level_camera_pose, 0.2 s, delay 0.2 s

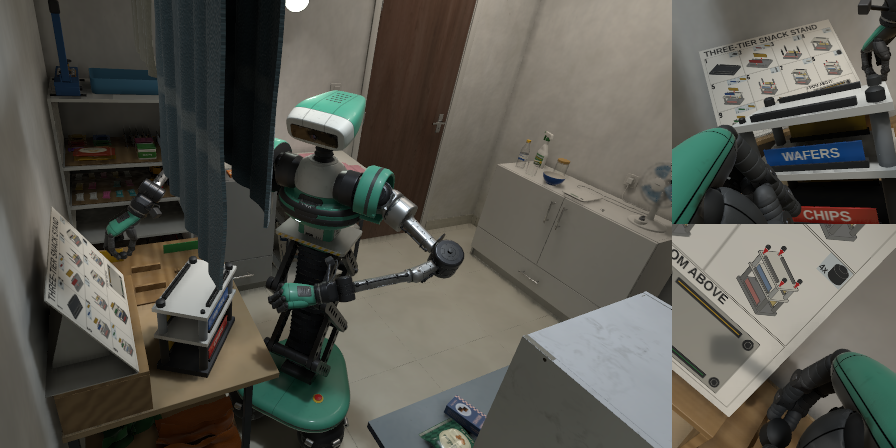R -574 810 1152, 0 100 -1, -81 -1 -58, 17, tips 16 30 124, 24 62 125, 7 61 125, -10 43 58, -22 41 53. L -79 828 1009, -62 76 21, 76 52 39, 0, tips 21 -44 80, 18 -47 124, 6 -44 74, -10 -40 66, -22 -38 60. Base. Camera 1014, 6 47 88, 99 -13 0
R356703538500600499419499442017t500500500i500500500m500500500r500500500l500500500 L480707502438576521576552539000t500500500i500500500m500500500r500500500l500500500 B500500500

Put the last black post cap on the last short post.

R376693522501600498416500445002t500507498i500498499m500496499 Lt501499501r500500501
